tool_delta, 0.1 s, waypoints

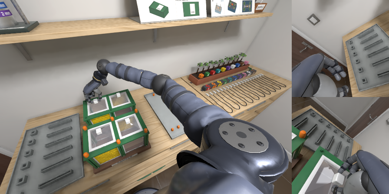R -302 462 453, 0 100 0, -92 0 -38, 16, tips 15 25 124, 15 68 125, 7 44 64, -10 42 56, -22 41 51. L -519 342 -23, 0 100 0, 62 0 -78, 18, tips 15 -30 124, 24 -63 125, 6 -64 126, -10 -40 66, -22 -39 59. Base. Head -38 44. Camera 693, 0 69 72, 100 0 0

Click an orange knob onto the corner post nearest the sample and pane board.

R500500500500500500505t500497500i500503500m500500508r500498507l501498506 L499501500t500500500i500500500m500499500r500498499l500500500 B500500500 E500500
